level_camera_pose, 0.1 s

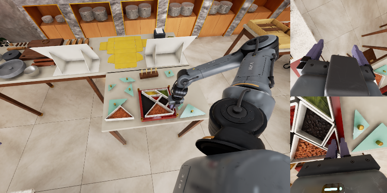R 201 722 361, 0 100 0, 99 0 13, 15. L -647 491 29, -44 87 24, 48 0 88, 94. Base. Head -61 58. Camera 775, 0 85 52, 100 0 0
R550681340500600500599500513015 L338623257456587524548500588094 B500500500 E500500

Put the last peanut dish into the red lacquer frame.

R548676340500600501599500516020
